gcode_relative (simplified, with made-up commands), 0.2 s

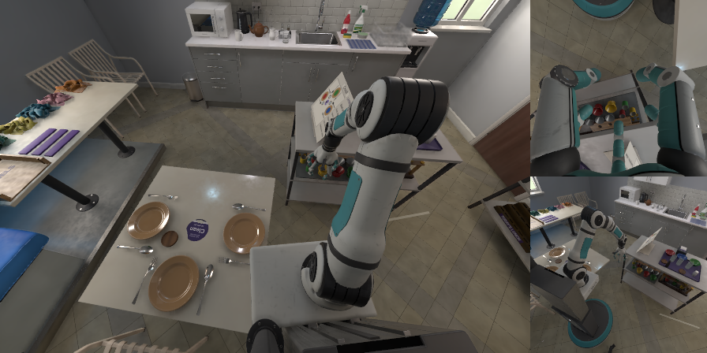R 540 -146 251, 0 0 -100, 99 16 0, 91, tips 0 -54 147, 51 -17 147, 32 44 147, -31 43 147, -51 -17 147. Base. Head -5 54. Camera 16 175 948, 58 -5 -81, -9 -100 0

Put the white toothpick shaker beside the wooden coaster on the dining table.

G91 G1 X0.0 Y0.0 Z0.0 A0.0 B0.0 C0.0 S91.7
M100 (base) 2.1 -9.1 -1.1
